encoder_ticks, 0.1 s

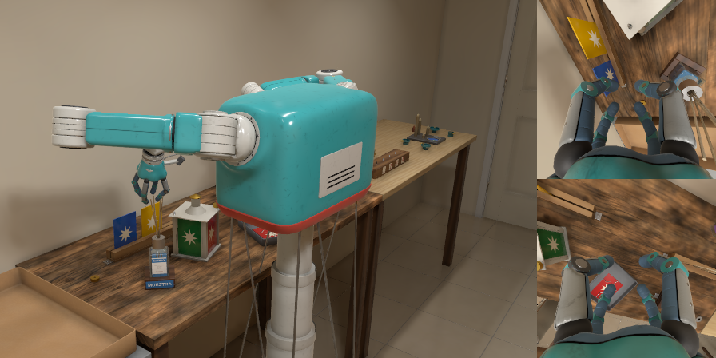R joints 68 68 -67 124 -109 78 5, 435 -248 266, 30 3 -95, -35 -92 -14, 50, tips 0 -32 123, 32 0 123, 0 32 123, -32 0 122. L joints 79 57 -85 126 -114 69 -61, 409 164 227, 29 -11 -95, -85 -48 -21, 35, tips 0 24 124, 24 0 123, 0 -24 123, -24 0 123. Torso joints 614. Base. Camera -800 1154 829, 58 -74 -33, -78 -62 3
2822,2824,1282,3463,808,2939,2099,50,0,-32,123,32,0,123,0,32,123,-32,0,122,2947,2697,1076,3479,746,2833,1351,35,0,24,124,24,0,123,0,-24,123,-24,0,123,614,0,0,2048

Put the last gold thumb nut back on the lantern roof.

2822,2823,1282,3463,808,2940,2100,50,0,-32,123,32,0,123,0,32,123,-32,0,122,2898,2786,1107,3470,751,2830,1503,35,0,24,123,24,0,123,0,-24,123,-24,0,123,614,0,0,2048
